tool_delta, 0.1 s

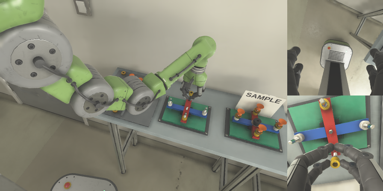R 215 623 571, 0 100 0, -87 0 49, 0, tips 18 -8 146, 18 5 146, -18 16 146, -18 -16 146. L -431 552 646, 0 100 0, 100 0 2, 126, tips 18 74 147, 18 -74 147, -18 -74 147, -18 74 147. Base. Camera 721, 0 74 67, 100 0 0

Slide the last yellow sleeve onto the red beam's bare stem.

R501500511500500500500t500502499i500496499m500495498r500504499 L500500500
